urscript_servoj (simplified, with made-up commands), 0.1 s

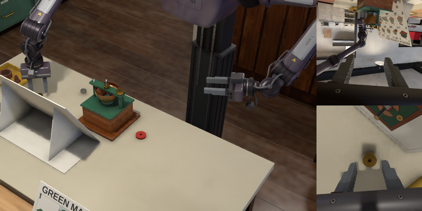R joints 83 40 -123 57 -55 15 -117, 557 -384 37, 0 0 -100, 77 -63 0, 44. L joints 51 107 -120 125 24 50 44, 280 242 229, 48 -87 -12, 88 48 0, 53. Torso joints 814. Base. Camera 1402 938 1200, -60 -49 -63, -65 76 3
right: servoj([1.4512, 0.6899, -2.1516, 0.9903, -0.9539, 0.2574, -2.0451])
right: rq_move(153)
left: servoj([0.8875, 1.8746, -2.0872, 2.1779, 0.4210, 0.8762, 0.7666])
left: rq_move(133)
set_torso([0.814])
set_base([0.000, 0.000, 0.0000])

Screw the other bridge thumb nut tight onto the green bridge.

right: servoj([1.4506, 0.6900, -2.1510, 0.9940, -0.9529, 0.2535, -2.0398])
set_base([0.000, 0.000, -0.0001])
